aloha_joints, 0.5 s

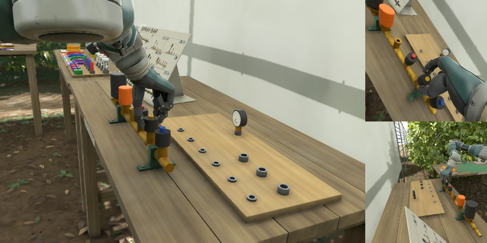R joints 119 64 -125 134 -118 52 -123, 443 -139 106, -1 -1 -100, 92 39 -1, 42, tips 15 18 125, 24 75 126, 7 75 125, -10 40 66, -22 39 59. Torso joints 661. Base. Camera 143 -802 369, 48 81 -34, 87 -49 4
[2.079, 1.116, -2.176, 2.347, -2.062, 0.912, -2.139, 0.43, 0.015, 0.018, 0.125, 0.024, 0.075, 0.126, 0.007, 0.075, 0.125, -0.010, 0.040, 0.066, -0.022, 0.039, 0.059, 0.661, 0.000, 0.000, 0.000]

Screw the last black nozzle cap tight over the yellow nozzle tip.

[2.080, 1.132, -2.180, 2.330, -2.021, 0.870, -2.228, 0.43, 0.015, 0.018, 0.125, 0.024, 0.075, 0.126, 0.007, 0.075, 0.125, -0.010, 0.040, 0.066, -0.022, 0.039, 0.059, 0.661, 0.000, 0.000, 0.000]
